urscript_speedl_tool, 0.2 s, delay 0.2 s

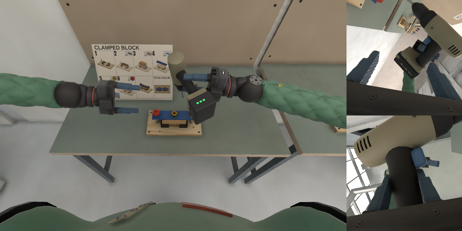R 45 378 400, -99 0 13, 0 100 1, 42. L -132 436 377, 97 23 11, 18 -93 32, 84. Base. Head 0 54. Camera 1514, 0 82 58, 100 0 0

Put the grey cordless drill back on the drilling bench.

speedl(in_tool([0.041, 0.058, -0.138, -0.34, -0.39, -0.77]), a=5) # right
rq_move(179) # right
speedl(in_tool([-0.001, 0.001, 0.003, 0.00, 0.00, 0.00]), a=5) # left
rq_move(61) # left
set_base([0.000, 0.000, 0.00])
set_head([0.00, 0.00])
